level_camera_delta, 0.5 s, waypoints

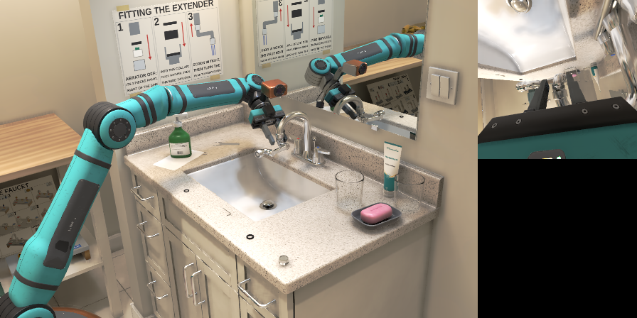R 92 627 1551, 34 58 -74, 91 0 41, 35. Base. Camera 733, -2 41 91, 100 6 0

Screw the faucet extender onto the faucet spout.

R500500500500495500465 B500500500
